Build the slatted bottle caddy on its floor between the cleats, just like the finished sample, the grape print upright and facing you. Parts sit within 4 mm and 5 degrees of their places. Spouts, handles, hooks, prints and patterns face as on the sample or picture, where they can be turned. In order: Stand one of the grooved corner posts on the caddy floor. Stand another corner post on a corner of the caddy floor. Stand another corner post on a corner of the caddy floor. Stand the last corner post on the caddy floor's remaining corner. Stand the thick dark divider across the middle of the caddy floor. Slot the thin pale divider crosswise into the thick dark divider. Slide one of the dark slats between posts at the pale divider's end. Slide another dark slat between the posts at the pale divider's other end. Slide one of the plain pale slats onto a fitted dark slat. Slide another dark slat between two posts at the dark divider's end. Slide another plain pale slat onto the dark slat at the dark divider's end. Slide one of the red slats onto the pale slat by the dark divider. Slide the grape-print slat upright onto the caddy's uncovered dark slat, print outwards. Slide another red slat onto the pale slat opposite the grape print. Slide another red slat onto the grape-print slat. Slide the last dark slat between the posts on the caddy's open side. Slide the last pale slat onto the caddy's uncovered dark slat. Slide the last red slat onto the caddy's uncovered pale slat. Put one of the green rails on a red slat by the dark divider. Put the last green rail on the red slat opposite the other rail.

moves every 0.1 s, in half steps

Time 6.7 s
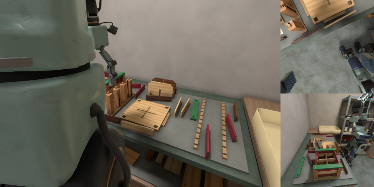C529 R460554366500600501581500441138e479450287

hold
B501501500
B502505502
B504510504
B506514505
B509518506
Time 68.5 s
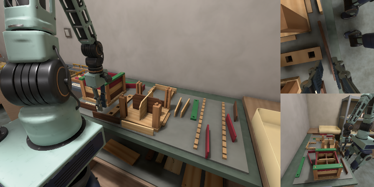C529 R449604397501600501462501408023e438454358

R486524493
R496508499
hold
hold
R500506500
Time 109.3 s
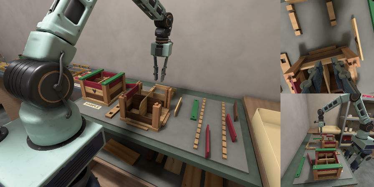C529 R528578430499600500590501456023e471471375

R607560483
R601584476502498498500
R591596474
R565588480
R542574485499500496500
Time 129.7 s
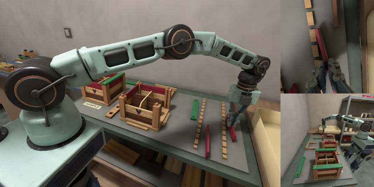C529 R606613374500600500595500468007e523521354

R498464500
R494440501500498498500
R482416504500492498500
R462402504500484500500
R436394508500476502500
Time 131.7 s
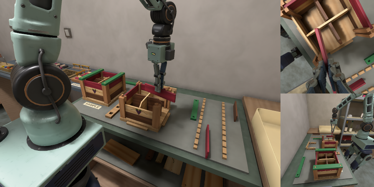C529 R517571384502600501566498575007e459451339

R406500512498466502500
R418502509500468502500
R442512506500478502500
R464522504500488502500
R484526503500494502500
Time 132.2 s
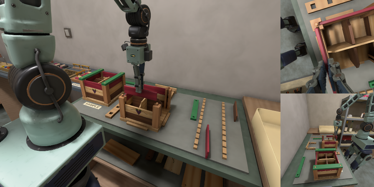C529 R498573387501600501546499589007e451449335

R496522501
hold
hold
R500500500
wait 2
R500504500498500500500
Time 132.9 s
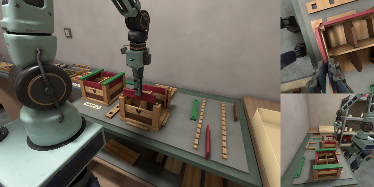C529 R497576387501600501545499589007e452449336

R500508500497500503500
R500510502
R500508502
R500508500
R500510500
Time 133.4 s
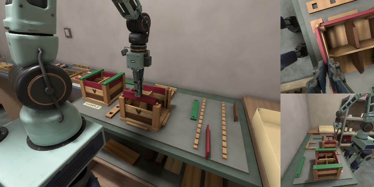C529 R497579387499600499545501589007e455450338

R500514500
R500518500
R500528500
R500534498
R502532500
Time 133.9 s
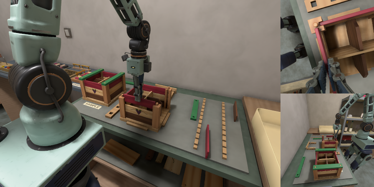C529 R497585387499600499545501589007e458451342

R502524500
R500514500
R500508500
hold
hold
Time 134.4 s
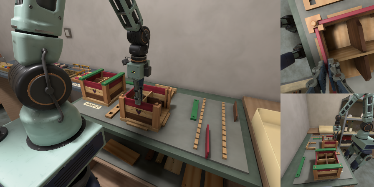C529 R497589387500600499545501589007e460452344

R500502500500500500510
R500498500
R500488500
R500478500
R510466500500504500500
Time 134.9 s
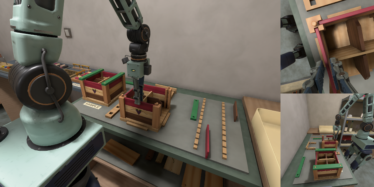C529 R497586387500600499545501589017e459451343

R528460504500510498500
R557474508501520496500
R584490511503530493500
R607500514504538491500
R616500516506542489500
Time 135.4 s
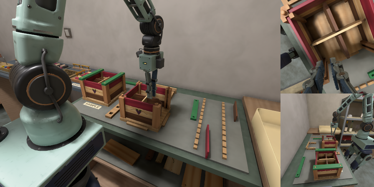C529 R515580389504600501563497577017e463453344

R620500515506542489500
R620500515508542488513
R620500515510542488500
R620500515510542490500
R620500515510542490500
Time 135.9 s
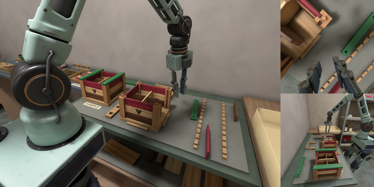C529 R548580393514599504588486546030e477461353

R620500515510542490500
R620498517512542489500e548544533
R620500517514542489500e550548532
R620500517514542491500
R622500517514542491500
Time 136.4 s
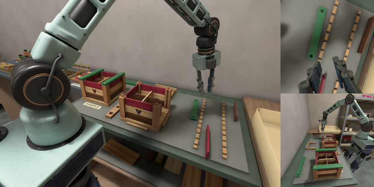C529 R581580397524597507597476506030e492474361

R622508515516540490500
R618522518516540490500
R622550515516540490500
R616576518518538490500
R597588514517532492500
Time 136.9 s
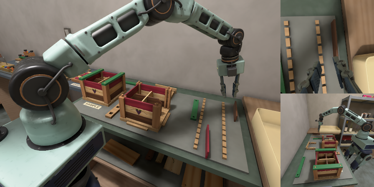C529 R613590401533594510590472467030e510501365

R576582510513526493500
R544558507509514494500
R520534506505506497500
hold
hold
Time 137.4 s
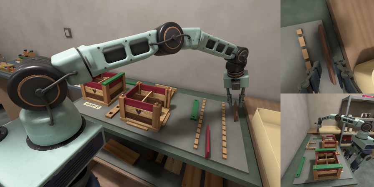C529 R624603402536592511584473454030e518520364

R500500502
hold
R500502500
R502508500
R505518497500500502500
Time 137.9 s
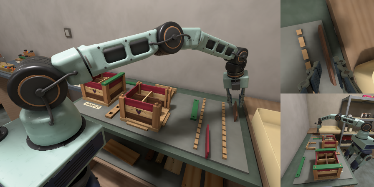C529 R624604403537592512584472454030e518520364

R509532494
R511542494
R509538496
R507532496
R505522497
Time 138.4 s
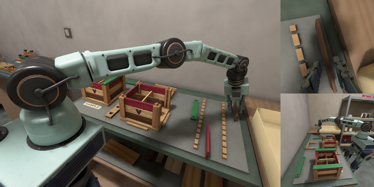C529 R626613401536593512584473454030e521532362

R504514499502500500478
hold
hold
hold
hold
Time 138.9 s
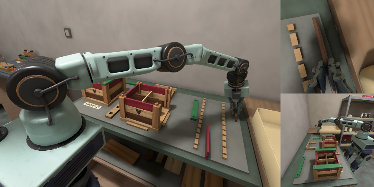C529 R627615401536592512584474453007e521533361

R500500500500500500497
hold
hold
hold
R500494500
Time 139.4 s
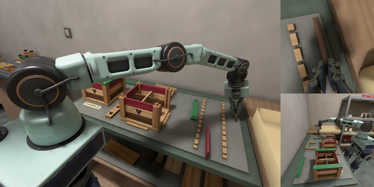C529 R627615401536593512584474453006e521533361

R500486500
R492466500
R477446497500500502500
R454418496
R431404492501498504500
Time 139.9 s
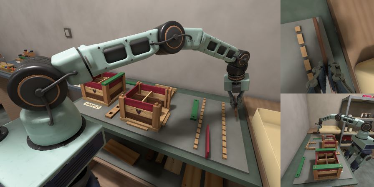C529 R622603400535593513585474453006e517515363

R410398493504498507500
R399400489502500510500e427366493
R395406488502500510500e422382490
R395416488502498510500
R395440488502498510500
